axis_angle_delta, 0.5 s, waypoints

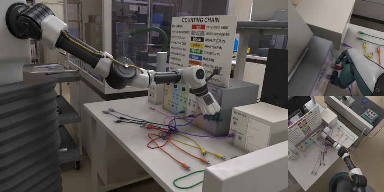R 446 -739 890, 60 5 -80, -49 -76 -42, 13, tips 15 27 107, 17 66 108, 7 44 66, -10 42 58, -21 40 53. Base. Camera -620 -896 1266, 87 41 -27, 43 -90 3

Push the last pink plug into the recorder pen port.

position: 0.0 0.0 0.0; rotation: 0.25 -0.88 0.40 0.1; gripper: 1.2; thumb: 0.1 0.1 0.0; index: 0.0 0.0 0.1; middle: -0.1 0.0 0.8; ring: 0.0 -0.1 0.7; little: 0.0 -0.1 0.7
base: 0.0 0.0 0.0
